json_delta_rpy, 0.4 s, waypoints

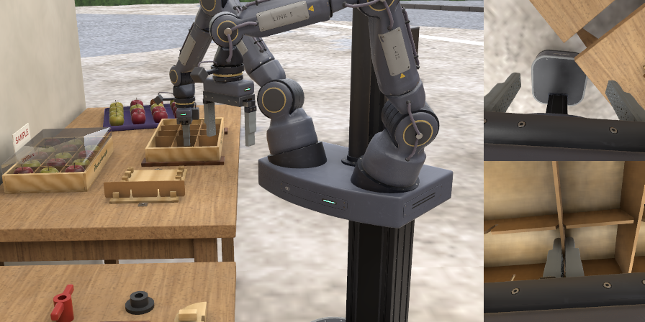R 88 -595 29, 0 0 -100, -71 -70 0, 2. L 445 -9 233, 0 0 -100, 0 -100 0, 110. Base. Camera 1301 898 578, -67 -68 -31, -71 71 -3

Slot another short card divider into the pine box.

{"right": {"position": {"x": 0.7, "y": -0.3, "z": -0.9}, "rotation": {"roll": 0.1, "pitch": -0.1, "yaw": -0.4}, "grip": 0.21}, "left": {"position": {"x": 0.3, "y": 0.2, "z": -0.1}, "rotation": {"roll": -0.1, "pitch": -0.1, "yaw": 0.0}}, "base": {"forward": 0.0, "left": 0.1, "turn_left": 0.0}}
